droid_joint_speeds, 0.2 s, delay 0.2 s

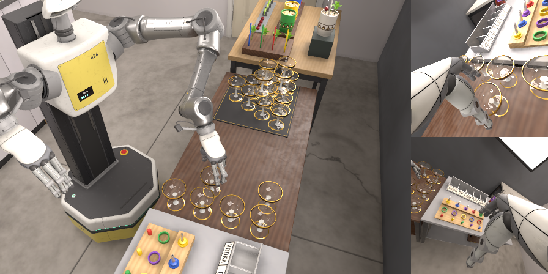R joints 74 108 -47 107 -79 76 -156, 495 -417 402, 0 0 -100, 100 0 0, 104, tips 9 -10 133, 25 112 135, 7 113 135, -11 113 131. L joints 100 41 -108 103 55 -41 81, 700 0 130, 0 0 -100, -91 41 0, 102, tips 9 8 134, 26 -110 135, 7 -110 135, -10 -43 71. Torso joints 588. Base. Camera 1093 -596 1043, -40 57 -72, 82 57 0

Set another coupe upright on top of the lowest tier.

[0.00, 0.00, 0.00, 0.00, 0.00, 0.00, 0.00, 0.00, 0.000, 0.000, 0.000, 0.000, 0.000, 0.000, 0.000, 0.000, 0.000, 0.000, 0.000, 0.000, -0.03, -0.02, 0.00, -0.01, -0.04, -0.02, 0.04, 0.02, 0.000, 0.000, 0.000, 0.000, 0.000, 0.000, 0.000, 0.000, 0.000, 0.000, 0.000, 0.000, 0.000, 0.000, 0.000, 0.00]
